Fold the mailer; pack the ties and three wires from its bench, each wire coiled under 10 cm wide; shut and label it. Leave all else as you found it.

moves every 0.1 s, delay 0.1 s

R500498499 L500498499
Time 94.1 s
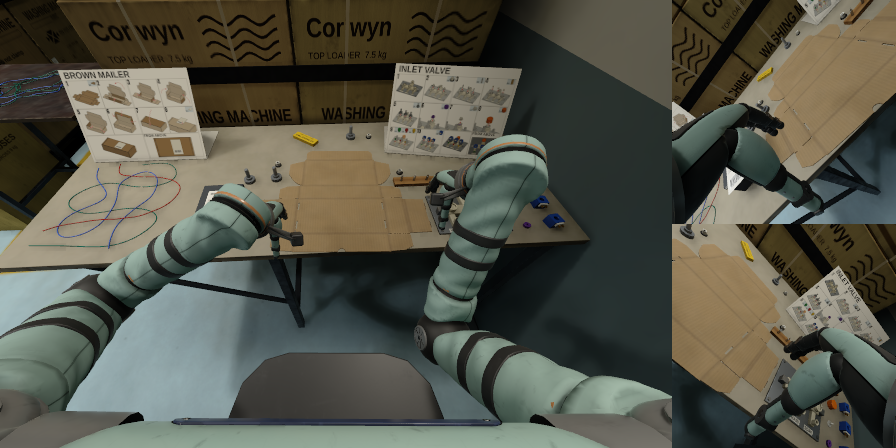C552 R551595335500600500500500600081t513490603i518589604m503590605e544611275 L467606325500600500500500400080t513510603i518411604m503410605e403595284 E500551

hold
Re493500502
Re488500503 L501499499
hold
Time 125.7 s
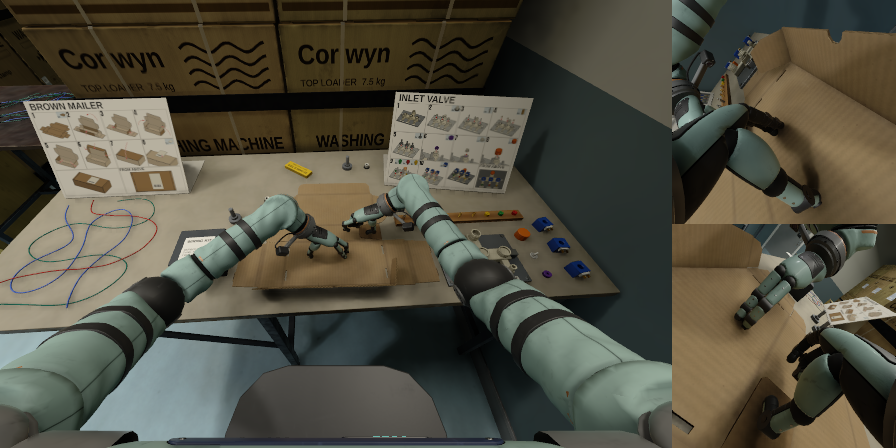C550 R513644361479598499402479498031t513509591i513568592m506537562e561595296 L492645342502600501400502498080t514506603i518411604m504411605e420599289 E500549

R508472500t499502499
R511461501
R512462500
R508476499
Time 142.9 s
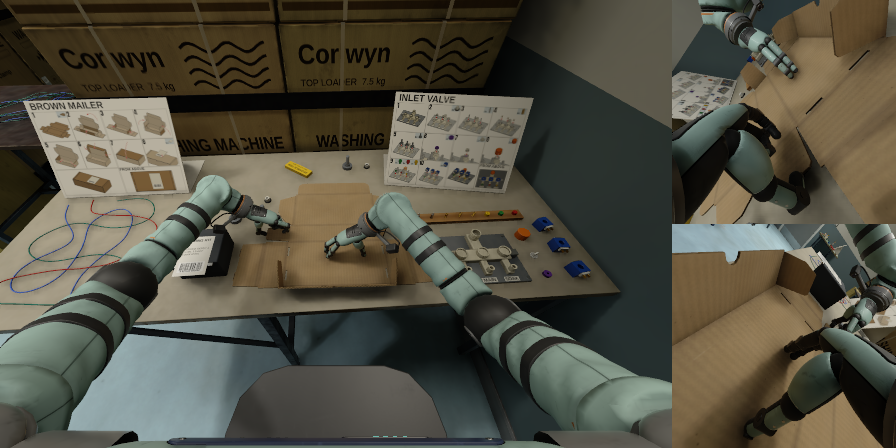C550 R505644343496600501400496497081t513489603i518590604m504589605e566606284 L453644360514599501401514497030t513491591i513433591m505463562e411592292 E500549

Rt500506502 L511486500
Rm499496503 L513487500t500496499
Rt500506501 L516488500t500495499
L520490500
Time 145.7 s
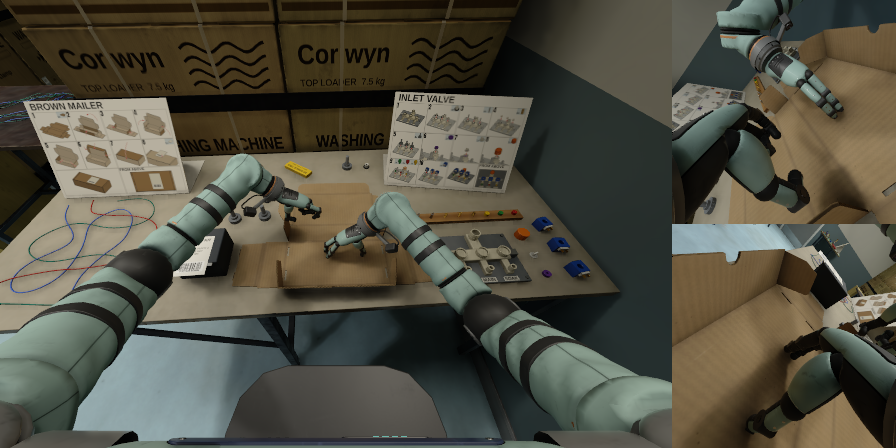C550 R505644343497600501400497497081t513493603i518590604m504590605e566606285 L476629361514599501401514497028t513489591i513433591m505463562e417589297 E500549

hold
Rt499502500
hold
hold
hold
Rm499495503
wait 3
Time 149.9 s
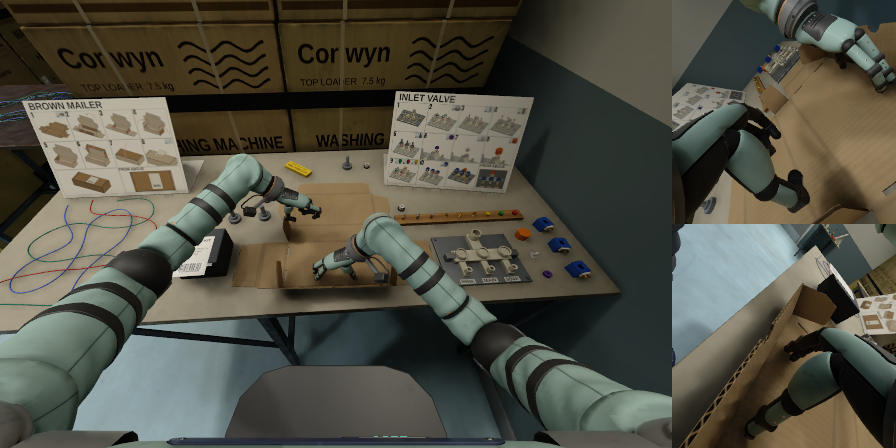C551 R498643324500600501400500503081t512490603i518590604m503588605e569613273 L476629360514599501401514497028t513489591i513433591m505463562e417589296 E500549

R500500492
R500500492
R500499489e499503493
R500499486e500504491
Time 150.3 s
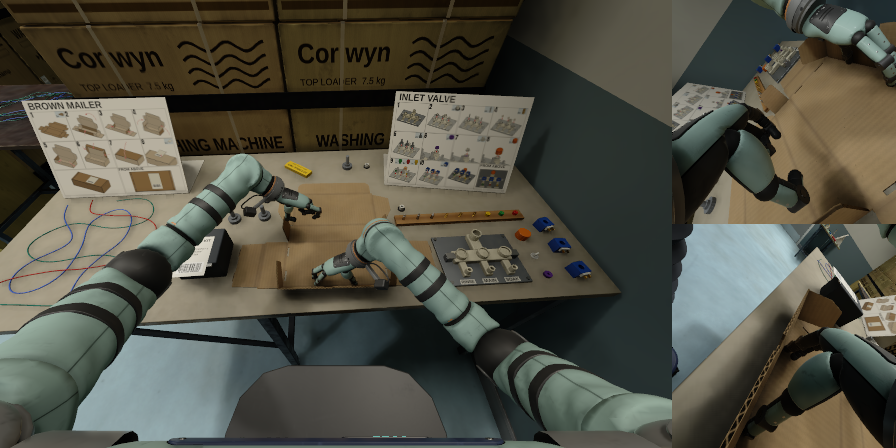C551 R498644320500600501400500503081t512490603i518590604m503590605e570614271 L476629360514599501401514497028t513489591i513433591m505463562e417589296 E500549

R500499484e502504491
R500499483e502504491
R499499483i500499500
R499499484
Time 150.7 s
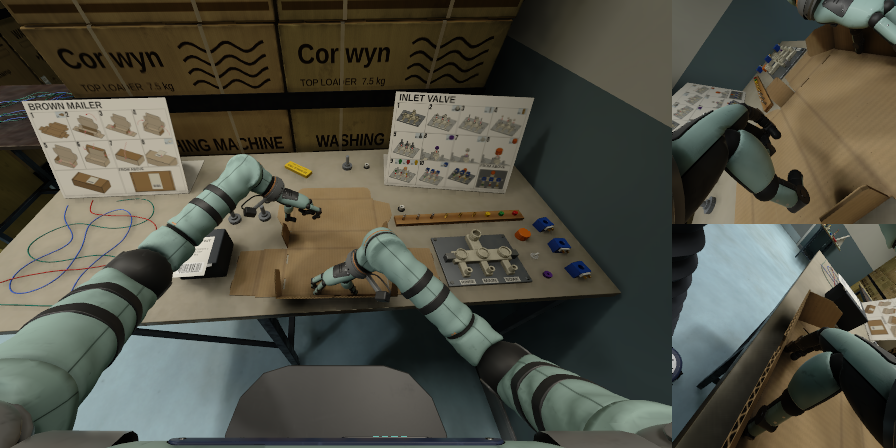C551 R497644314500600501400500503081t512490603i518590604m503590605e571616266 L476629360514599501401514497028t513489591i513433591m505463562e417589296 E500549

R500499484
R500499485t501500500
R500499490
R500498497
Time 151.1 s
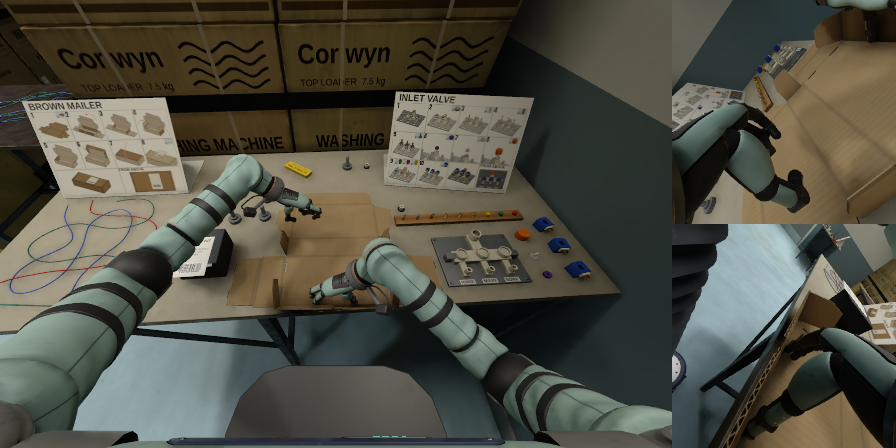C551 R497644308500600501400500503081t512489603i518589604m503590605e572618262 L476629360514599501401514497028t513489591i513433591m505463562e417589296 E500549

R500493503
R500486509
R500475516
R501465521e498486530
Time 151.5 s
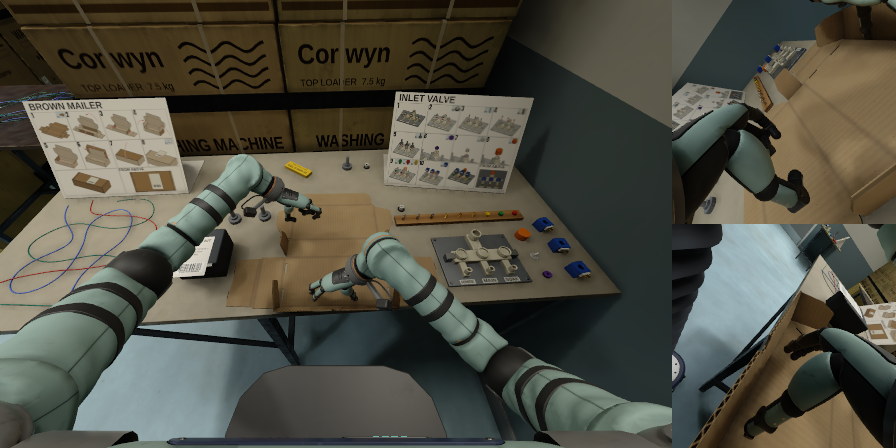C551 R497640311500600500400500503081t513489603i518589604m503590605e572617265 L476629360514599501401514497028t513489591i513433591m505463562e417589296 E500549

R509462527e502482532
R516466529e507480529
R513479518
R505492505
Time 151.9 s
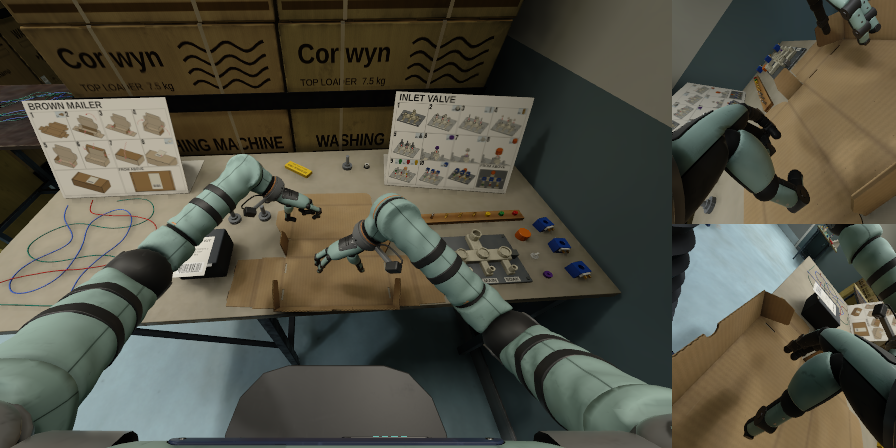C551 R501625322500600500400500502081t513489603i518589604m503590605e574609277 L476629360514599501401514497028t513489591i513433591m505463562e417589296 E500549

hold
hold
hold
hold
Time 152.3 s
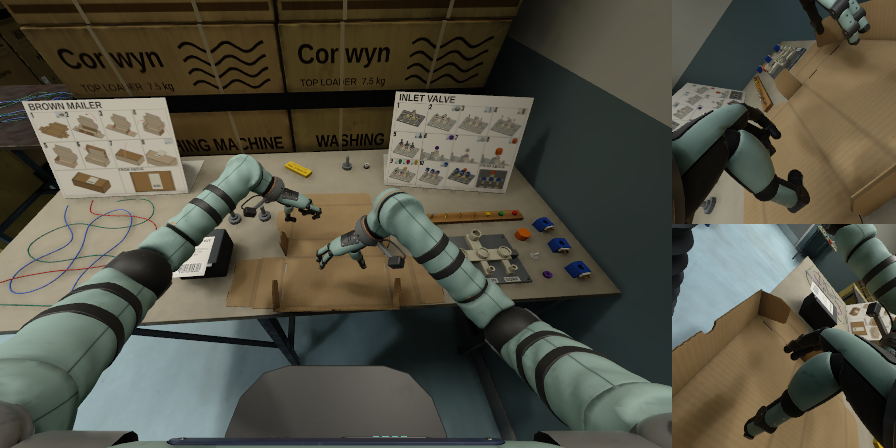C551 R502625322500600500400500502081t513489603i518589604m503590605e574608279 L476629360514599501401514497028t513489591i513433591m505463562e417589296 E500549

hold
hold
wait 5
B497500501
B485498503
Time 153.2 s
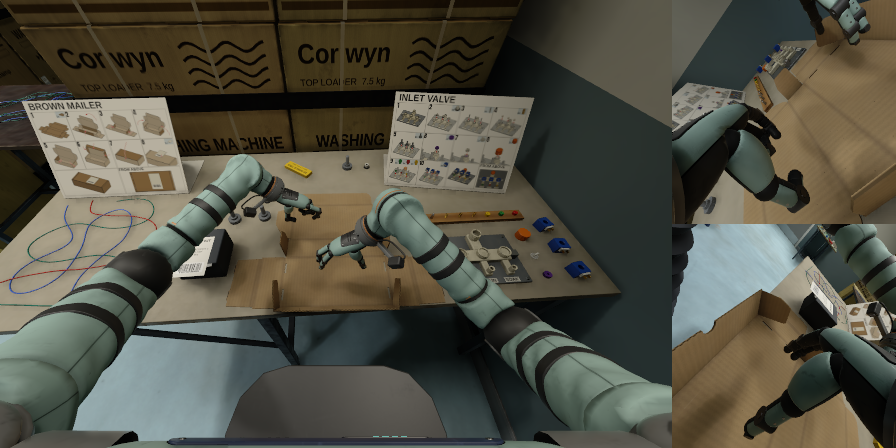C551 R502625322500600500400500503081t513489603i518589604m503590605e574608279 L476629360514599501401514497028t513489591i513433591m505463562e417589296 E500549

B472497505
B466497505
B471497505
B484498503
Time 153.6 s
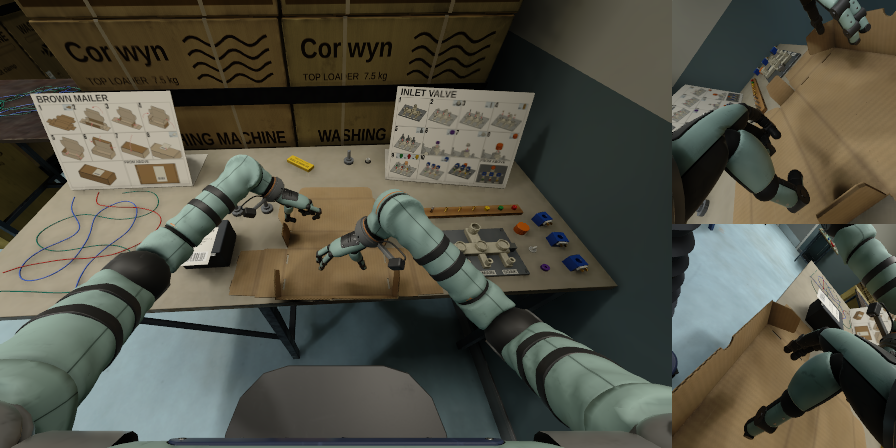C551 R502625321500600500400500503081t513489603i518589604m503590605e575608277 L476629359514599501401514497028t513489591i513433591m505463562e416589293 E500549

hold
hold
L499504509
hold
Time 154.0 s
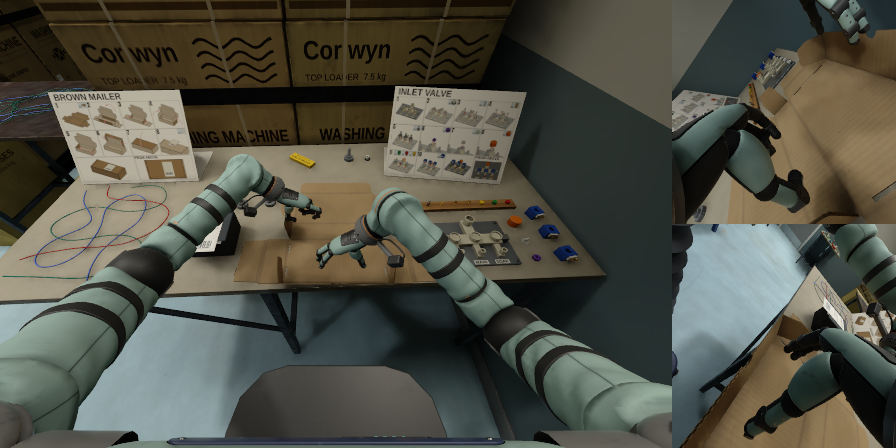C550 R501625324500600500400500502081t513489603i518589604m503590605e574608280 L476629361514599501401514497028t513489591i513433591m505463562e417589297 E500549

hold
hold
hold
hold
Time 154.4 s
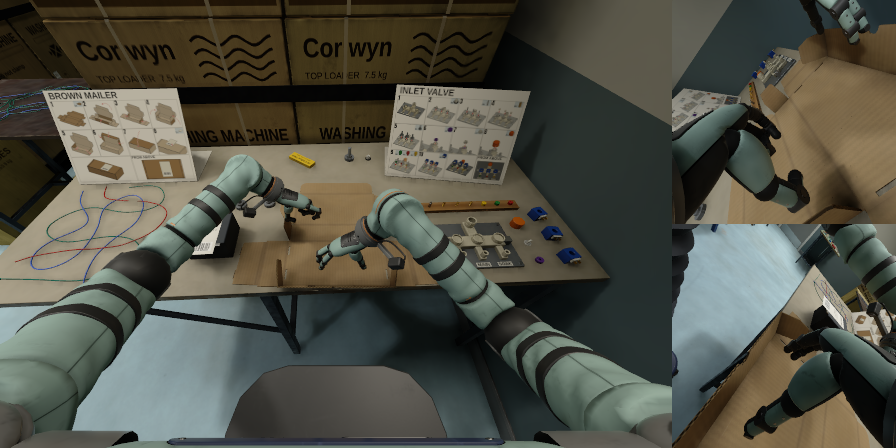C551 R502625322500600501400500503081t513489603i518589604m503590605e575608279 L476629360514599501401514497028t513489591i513433591m505463562e416589296 E500549

hold
hold
hold
hold
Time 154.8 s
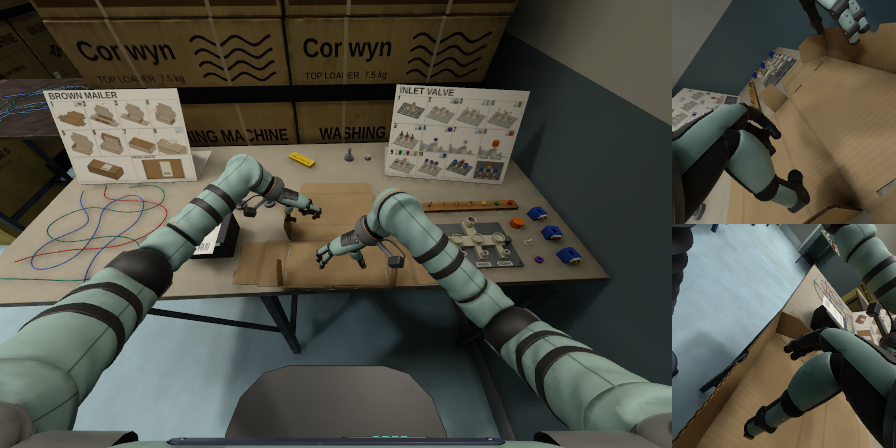C551 R501625322500600500400500503081t513489603i518589604m503590605e574608278 L476629360514599501401514497028t513489591i513433591m505463562e417589295 E500549

hold
hold
hold
hold
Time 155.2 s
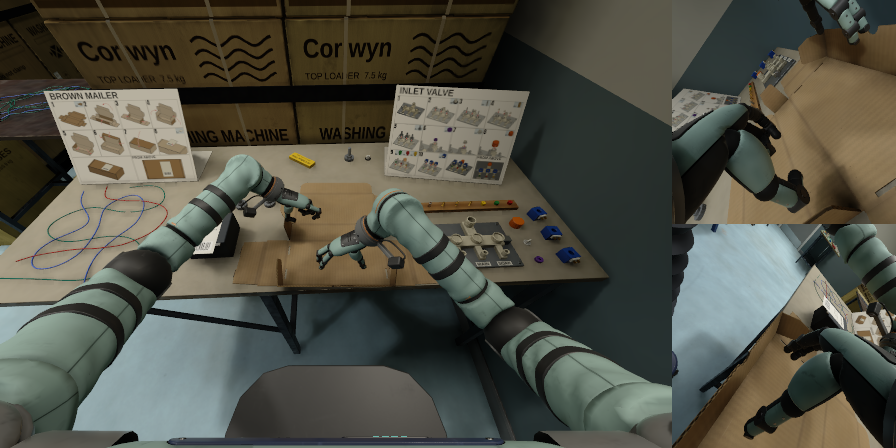C551 R502625323500600500400500503081t513489603i518589604m503590605e574608279 L476629360514599501401514497028t513489591i513433591m505463562e417589296 E500549

hold
L500498498
hold
hold
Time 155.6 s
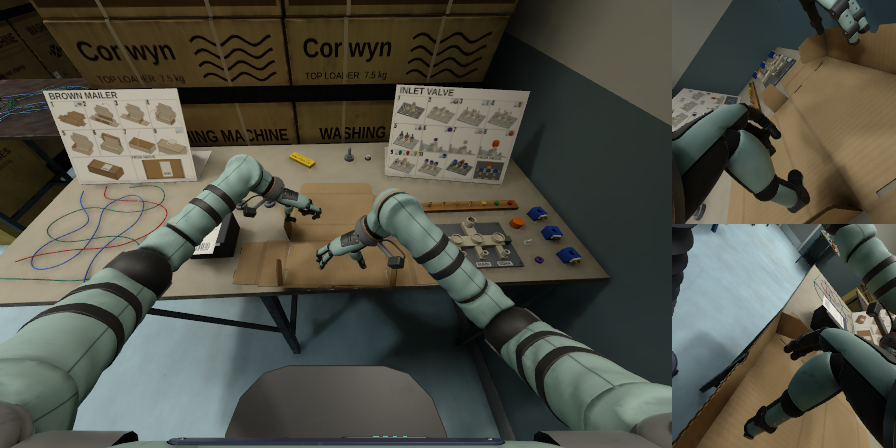C551 R501625322500600500400500503081t513489603i518589604m503590605e574608279 L476629360514599501401514497028t513489591i513433591m505463562e417589296 E500549

hold
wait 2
Lt501502503i500497505m500500504
Lt502507510i501490511m499497519
Lt501515513i503483513m499478537
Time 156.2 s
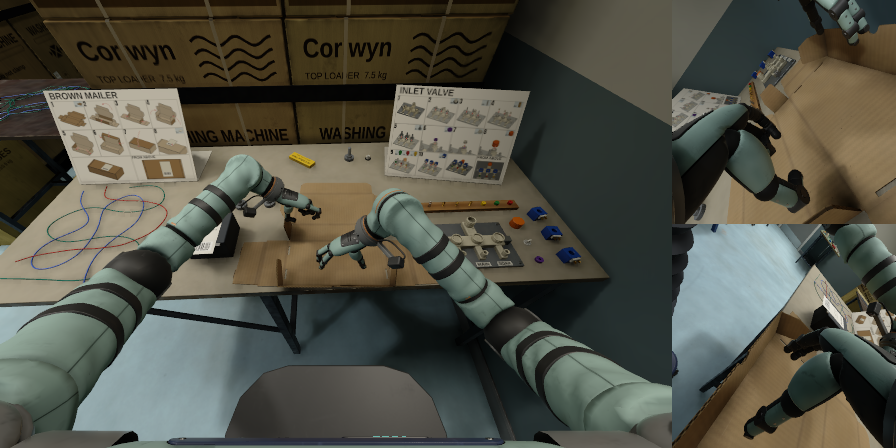C551 R502625322500600500400500503081t513489603i518589604m503590605e574608279 L476629360514599501401514497029t513489591i513432592m505463563e417589296 E500549

Lt499518509i503485508m499458537
Lt500514503i504490501m500451523
Lt499508499m499465507
Lm500482500
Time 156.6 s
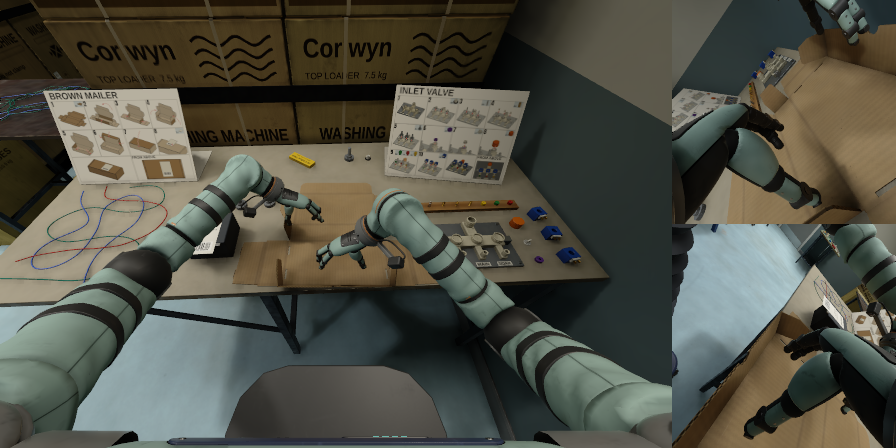C551 R502625322500600500400500503081t513489603i518589604m503590605e574608279 L476629360514599501401514497074t513507604i516413605m504428605e417589296 E500549

Lt499502500i501497499
Lm500498500
hold
Rm500498500
Ri498500500m500484498
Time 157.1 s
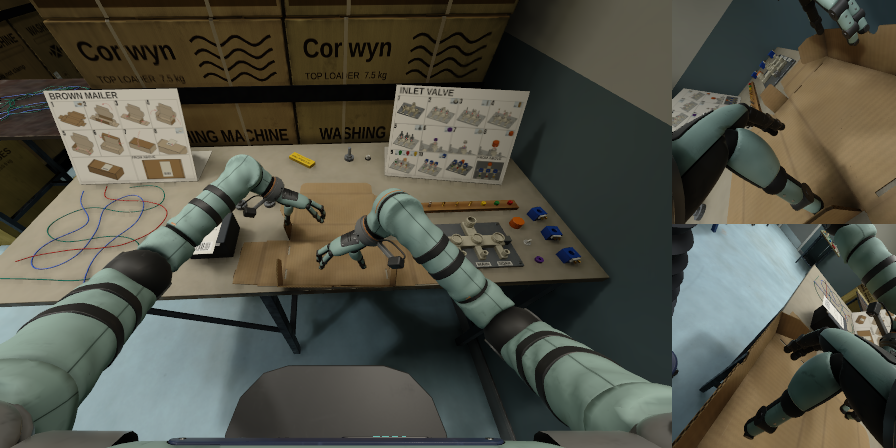C551 R502625322500600500400500503081t513489603i518589604m503590605e574608279 L476629360514599501401514497080t512511603i518413605m504410605e417589296 E500549

Ri497500500m501460486
Ri496500500m502452466
Ri497500500m502465461
Ri498500500m501485471
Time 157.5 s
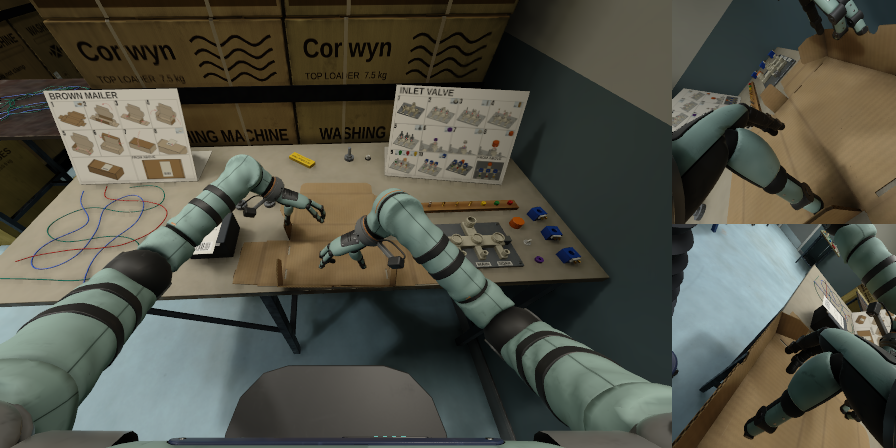C551 R502625322500600500400500503068t513490603i515589604m504552592e574608279 L476629360514599501401514497080t512511603i518413605m504410605e417589296 E500549

hold
Rm500499496
hold
hold
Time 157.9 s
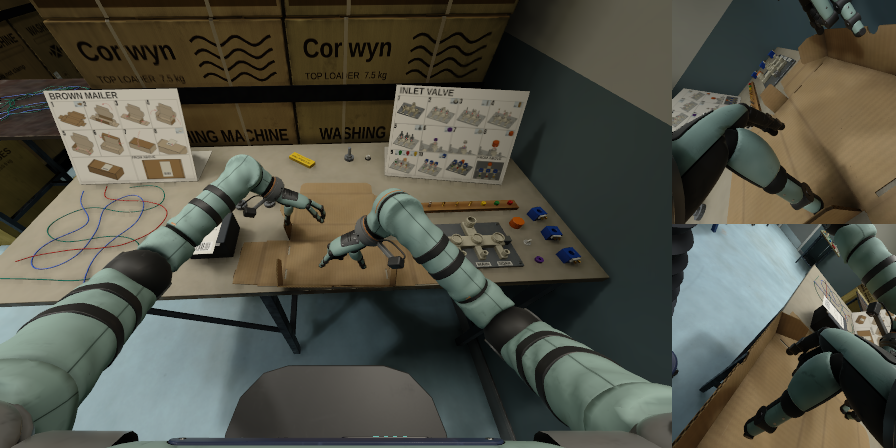C551 R502625322500600500400500503061t513490603i513589604m505537563e574608279 L476629360514599501401514497080t512511603i518413605m504410605e417589296 E500549

R516489500500500502500t500506501i500498500 Lt500496501i500501500m500502500
R532480503500500504500t500510499i500493501 Lt500494502m500501500
R541484506500499504500t500513495i500489496e528493495 Lt500490503i500503501m500502501
R544493509500499504500t500513488i500486489e525495492 L503497498t500502499i500496498m500499500
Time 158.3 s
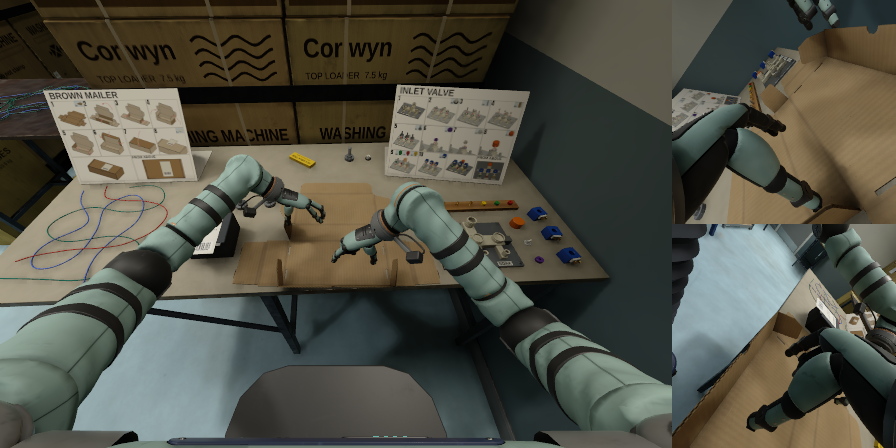C551 R510620324496600501400496502051t513497604i513584605m505536563e581606278 L476629360514599501401514497080t513507604i517416606m504412605e417589296 E500549

R545498511499499504500t500511488i500487487e524495490 L510489491500500502500i500494498
R544499512499499504500t500506495i500494496e522494491 L519481484500501504500
R544499511500499504500t499508498i500493499m500500498e520494492 L527488477500501504500
R544499511500500504500t500502498i500498498m500500499e518494492 L533499472500501504500t500502500
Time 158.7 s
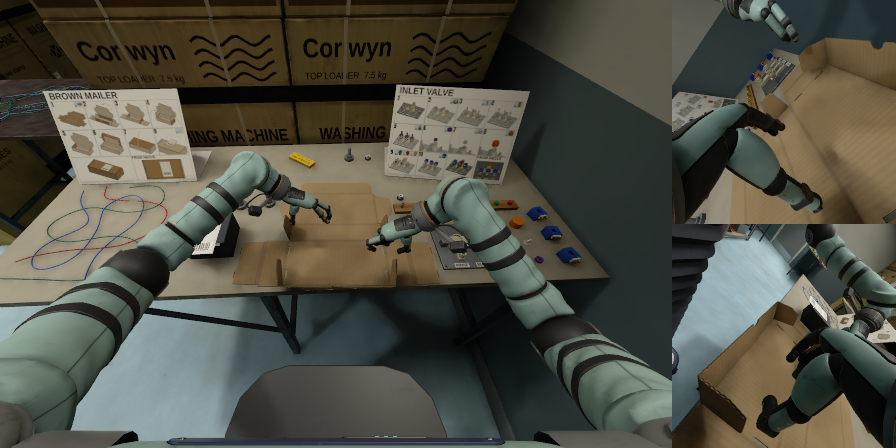C551 R530619329489599500401489501031t513509593i513570595m505536563e591604274 L482624355510599501401510498080t512509603i517413605m504411605e416588296 E500549

R544503508500500503500t500504499i501496498e516495491 L536504470499501504500
R543509504500499503500t500496499i500504498m500500501e514496489 L536506471499501504500
R540517499500499504500t500499499i500501499e511501485 L531515474499501504500
R535523493500500503500e507505482 L525525478500501504500
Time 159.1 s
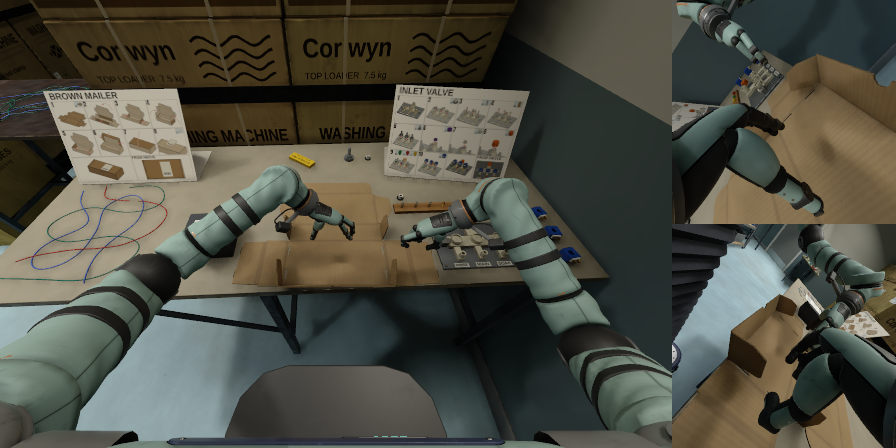C551 R548622332483598500402483500028t513512592i514568593m505536562e598602269 L497628343503600500400503499080t512511603i517413605m504411605e419591295 E500549

R530529490499500502500t500500499e503508481 L515535487500501503500
R525533490 L504540495
R515538493500500500500 L499533498
R506538496 L498521499
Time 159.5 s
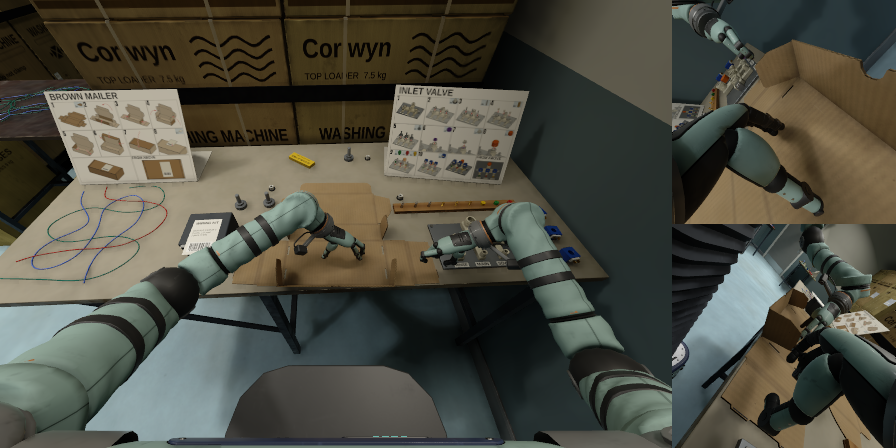C551 R561636329479598499402479500028t513511591i513567592m505536562e600605261 L502644339500600499400500500080t512511603i517413605m504411605e426597292 E500549

R501523497 L498511499
R500508499 L498510499m499500502
Li501498499
Lt501499500
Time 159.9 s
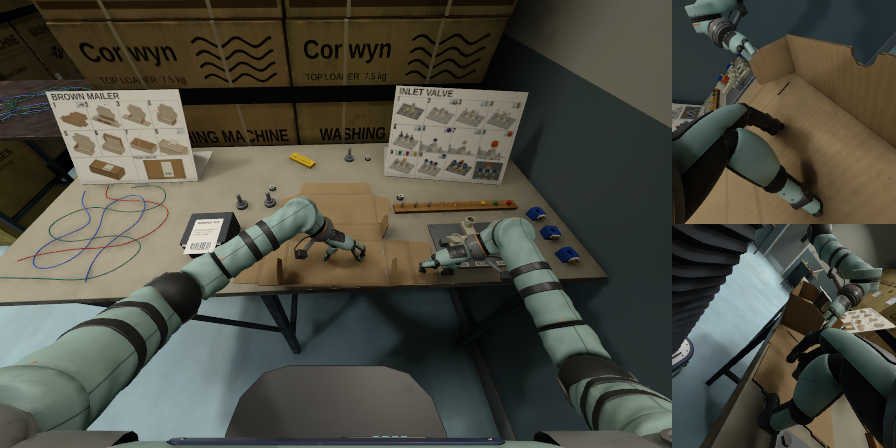C550 R562645329479598500402479500028t513511591i513567592m505536562e597608261 L503645340502600501400502500080t512511603i517412605m503410604e427599292 E500549

Lm500500503
Lt502499501i501497499
Li501496499
Lt502498501m499500503
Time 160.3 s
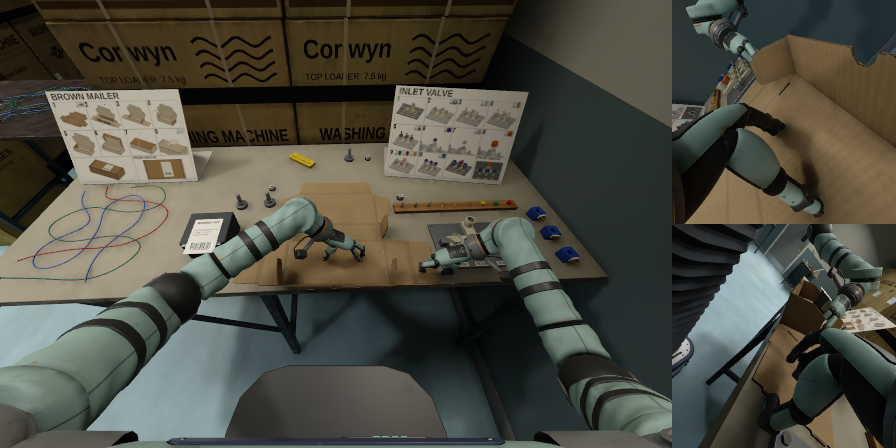C550 R562645329479598500402479500028t513511591i513567592m505536562e597608261 L503645340503600501400503500080t512511603i518413605m504410604e427599292 E500549

Li500499500
hold
R501504501
R501508502
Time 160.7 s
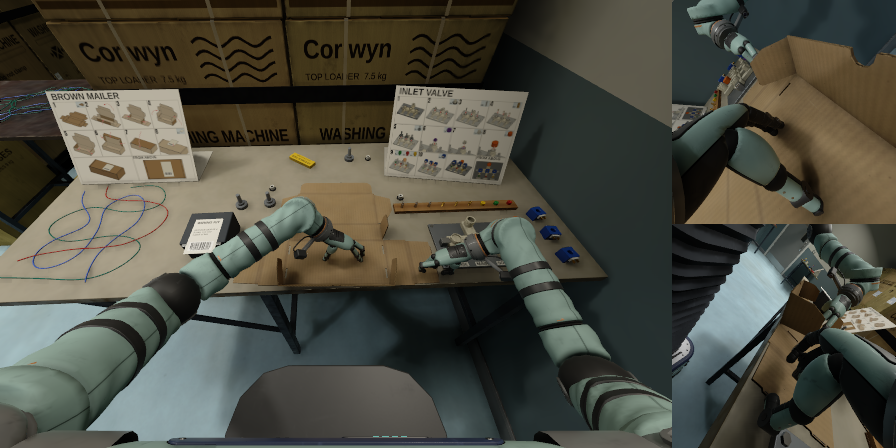C550 R563646329479598500402479500028t513511591i513567592m505536562e597608261 L503645340504600501400504500080t512511603i518411604m504410605e427599292 E500549

R498505502
R494502501
R492502501t499500500
R492501501
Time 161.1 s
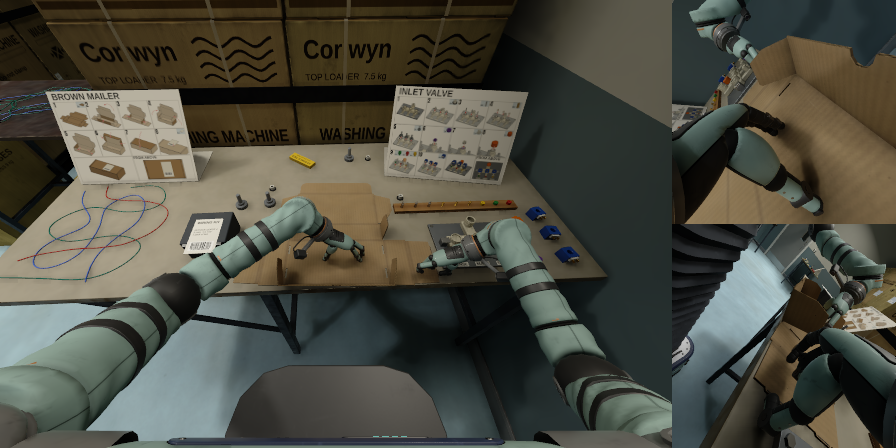C550 R561647329480598500402480500028t513511591i513567592m505536562e596609261 L503645340504600501400504500080t512510603i518412605m503410606e427599292 E500549

R493497500 Lm499500501
R494493500
R494489501t500503499 Lt502498501m499499501
R493486501t500504498
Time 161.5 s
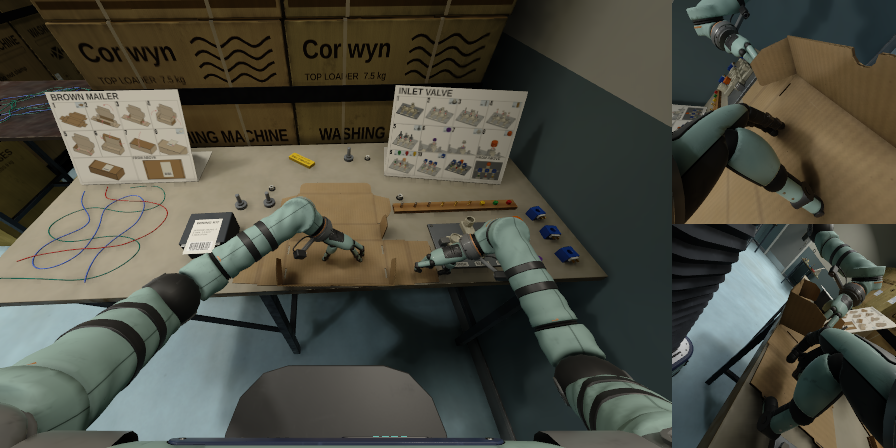C550 R559645329480598500402480500032t513508592i513567592m505536562e596609261 L502645340504600501400504500080t513512603i518412605m504411605e426600291 E500549

R492486500t499505498e499500501
R490486501t499506497 Lt502497501m499498502
R488487504t499507497
R485488508t499503499i500498500 Lm499497501
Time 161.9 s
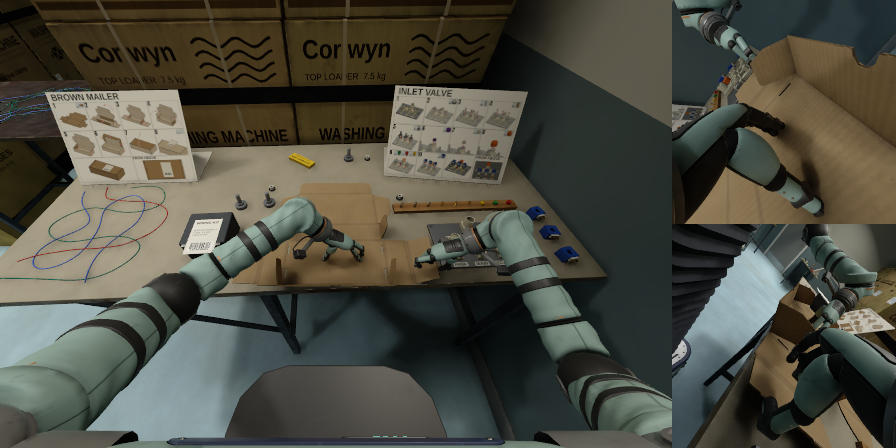C550 R558639330480598500402480500032t514508592i513567592m505536562e596608262 L502645340503600501400503500080t513511603i518412605m504412605e426599292 E500549

R482489512t498506499i500495499m500500499 Lm499497501
R480491515m500500498
R480494516 Lt503497501m500496501
R481497516t496507499i500498499m500500498
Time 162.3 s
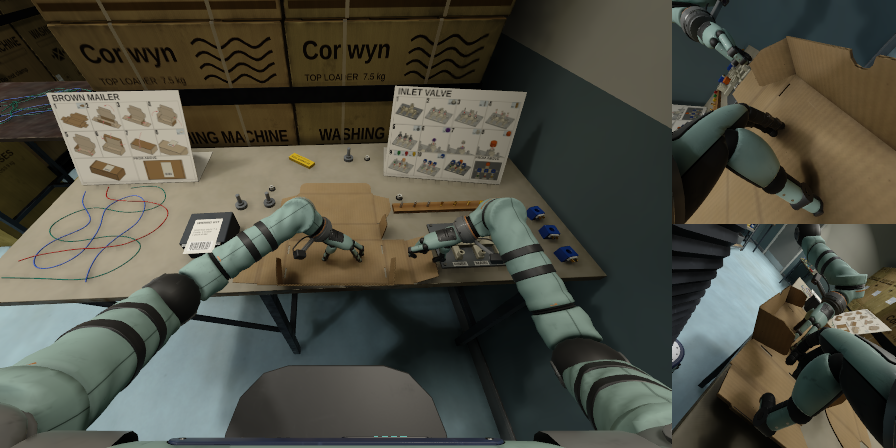C550 R552634334480598500402480501026t515511591i514563591m505536561e596606267 L502645340503600501400503500080t512511603i518412605m503411605e426600292 E500549

R485496513t500505499i501496499m500500498 Lm500497501
R488498510t500501500i500499501m500500502
R496501507t500502500i500496501 Lt501499500
R502504505t500502500i500497501 Lm499499501
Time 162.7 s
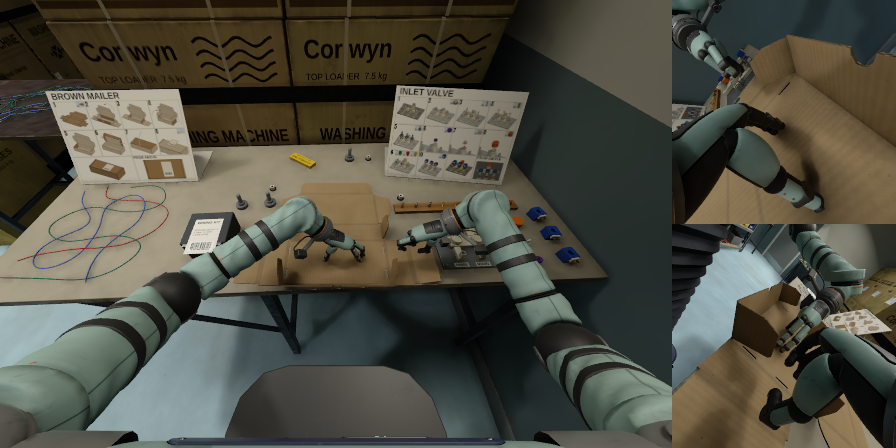C550 R546634339480598499402480500020t513516590i514561591m505536561e592606272 L503645340503600501400503500080t514509604i518412605m504409605e427599292 E500549

R503504503t501503500 Lt501499500m499499501
Rt501504500 Lt501499500
Rt500502500i500498499 Lt501499500
Rt500506498i501493497m500500498
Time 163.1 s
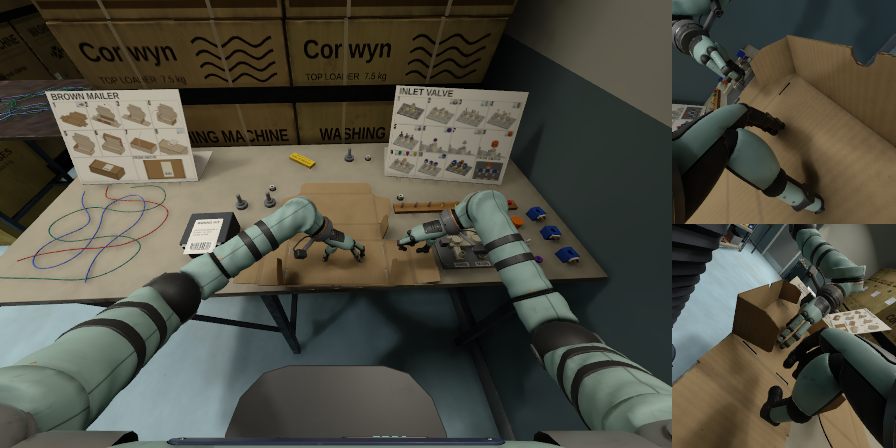C550 R547635340479598499402479500015t514519590i514558591m505536562e591606273 L503645340503600501400503500080t514510603i518412605m504410605e427599292 E500549

Rt500501500i500499500m501500500
Rt501504499i501497499m500500499 Lt501498500m498499502
Rt500499501i499504502m500500501
R501499501 Lt501497501
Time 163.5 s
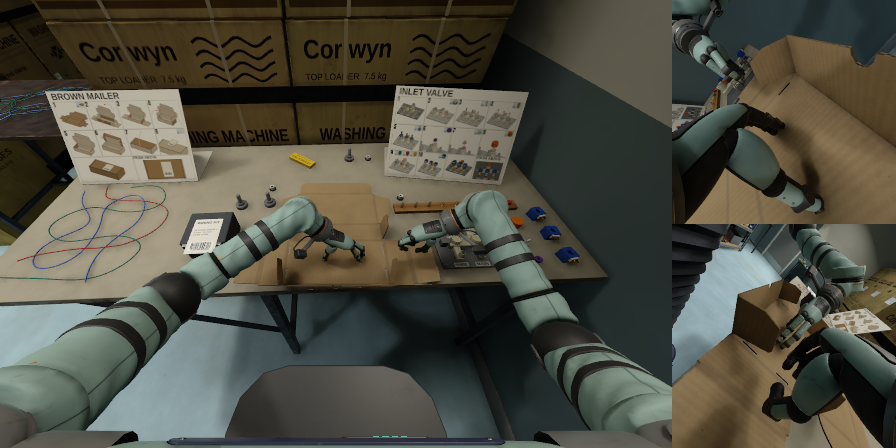C550 R547635340479598500402479500010t514523590i515554590m505536561e591606273 L503645340503600501400503500080t513510603i518412605m504409605e427599292 E500549

Ri499503501 Lt501496500
Lm498500501
R501500501
hold
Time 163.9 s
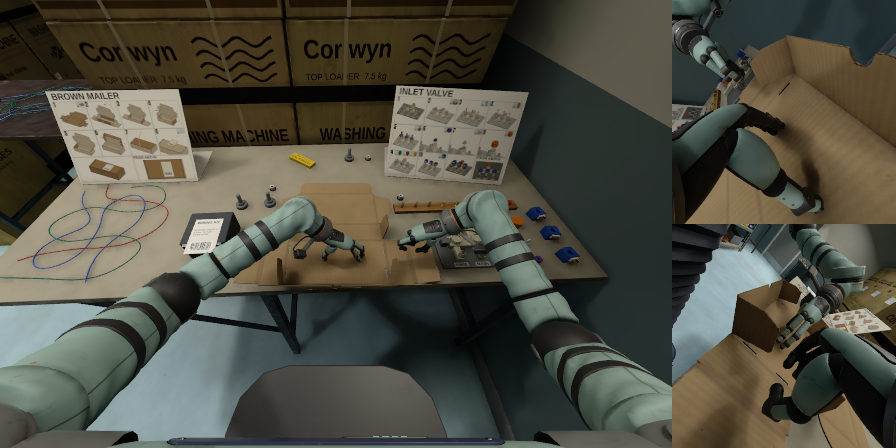C550 R547635340480598500402480500013t514521590i514557591m505536562e592606273 L503645340503600501400503500080t513510602i518412605m503409605e427599292 E500549

Lt500496501
Lm499502502
hold
hold
hold
Lm499502502
hold
Lm499503502
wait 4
Lm499504502
hold
hold
hold
Lt499496501m499504502
hold
hold
Lm499504502
hold
Lt499495500m499504502
hold
hold
hold
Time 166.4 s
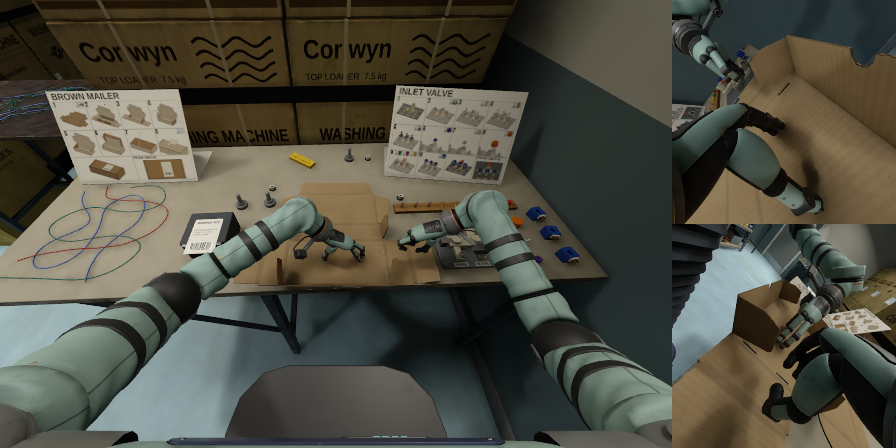C550 R547635340479598500402479500013t514521590i514557591m505536562e591606273 L503645340503600501400503500080t513510602i518412605m503410605e427599292 E500549

Lt499496501m499505503
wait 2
R509499494t500495500i500505500
R518498488500499500500t499492500i499510500
R521498485t499492500 Lm499505502
R521498486t499493500
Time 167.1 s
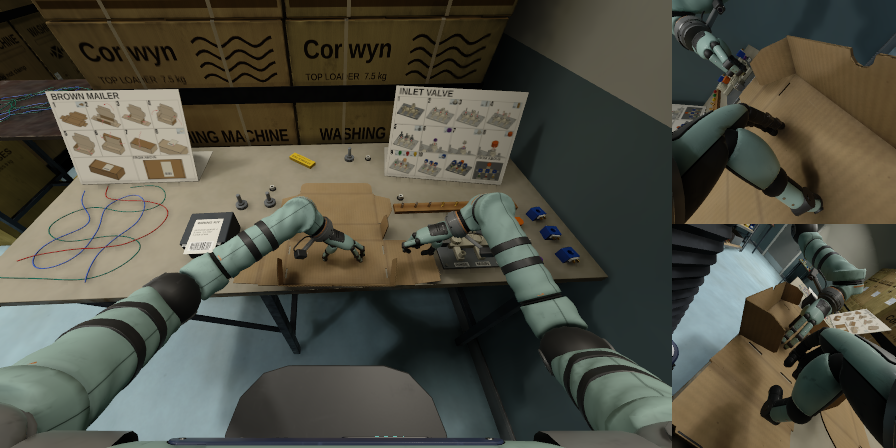C550 R551635337480598500402480500019t514518590i514562592m505536562e595606270 L503645340503600501400503500080t513510602i518412605m503410605e427599292 E500549

R521501487e510501486
R520507489t500498500
R517513492
R514518494500499500500
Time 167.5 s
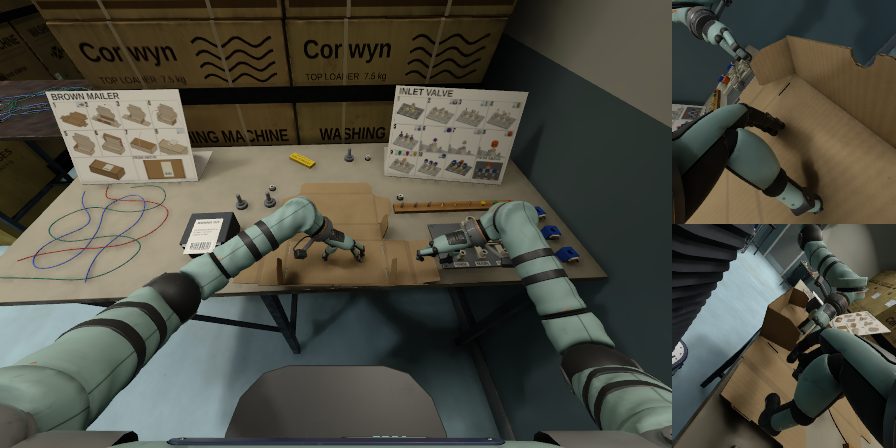C550 R560636331479598500402479499028t513511590i513567591m505536562e599606264 L503645340503600501400503500080t513510602i518412605m503410605e427599292 E500549

R509521497
R504522500499499500500 Lm500505502
R500518501
R498511501
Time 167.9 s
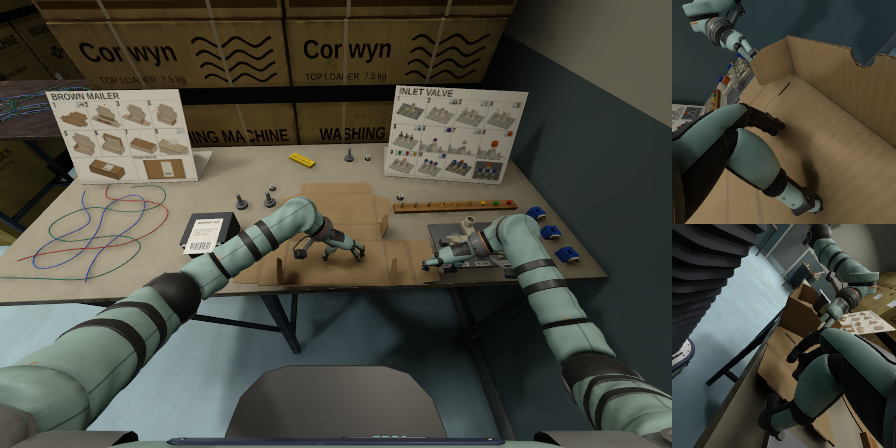C550 R564644329479598499402479498028t513511590i513567591m505536562e598608261 L503645340503600501400503500080t513510602i518412605m503410605e427599292 E500549

R496505501
R494502500
R492502500
R492502501
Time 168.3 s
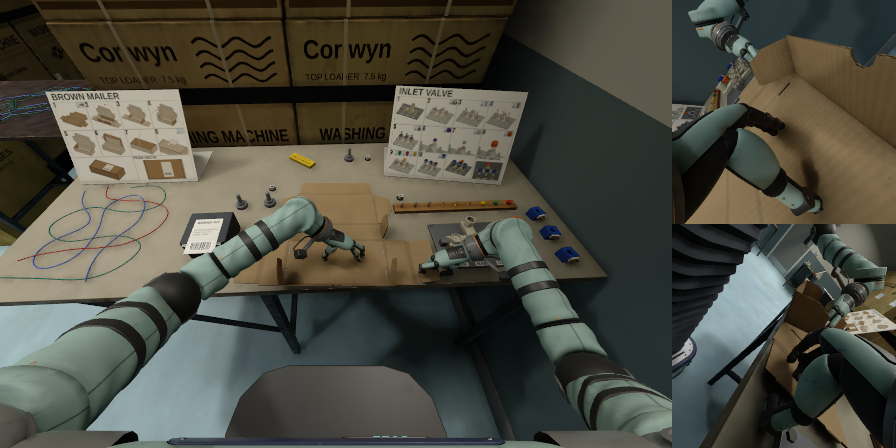C550 R562647329480598499402480498028t513511590i513567591m505536562e597609262 L503645340503600501400503500080t513510602i518412605m503410605e427599292 E500549

R492502501
R492501501 Lm500506503
R494497501500500501500
R497493501
